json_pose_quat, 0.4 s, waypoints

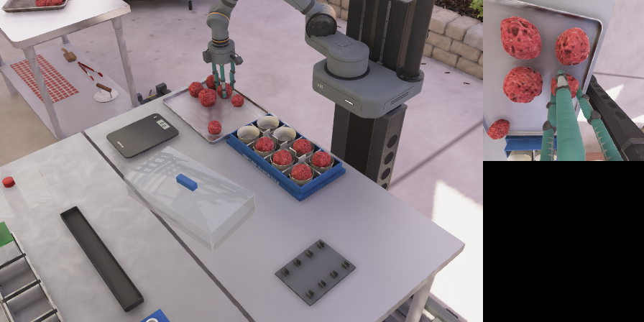R 297 -398 35, 0 1 -100, -64 -77 -1, 48. Base. Camera 1223 944 1092, -44 -60 -66, -78 62 -5
{"arm": {"position": [0.297, -0.398, 0.035], "rotation": [0.004, -0.940, 0.342, 0.001], "gripper": 0.048}, "base": [0.000, 0.000, 0.000]}

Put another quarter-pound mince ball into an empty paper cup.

{"arm": {"position": [0.297, -0.398, 0.060], "rotation": [0.005, -0.938, 0.347, 0.001], "gripper": 0.047}, "base": [0.000, 0.001, 0.000]}
